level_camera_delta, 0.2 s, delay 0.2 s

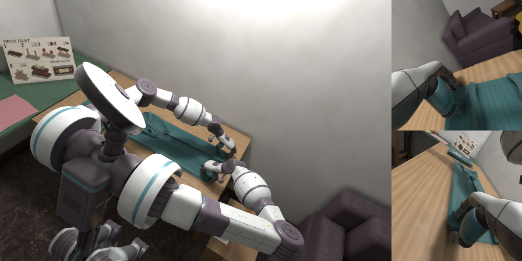R 265 1225 797, -1 100 0, -69 -1 73, 39, tips 22 31 152, 30 89 154, 6 92 153. L 373 1226 985, 0 100 1, -98 0 19, 41, tips 21 -29 152, 30 -89 154, 6 -92 154. Base. Camera 2027, 11 72 69, 99 -15 0

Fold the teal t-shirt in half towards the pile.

R499503503499500500477t500513499i500489498m500492500 L496503502500500499475t501486498i499511499m500509500 B500500500
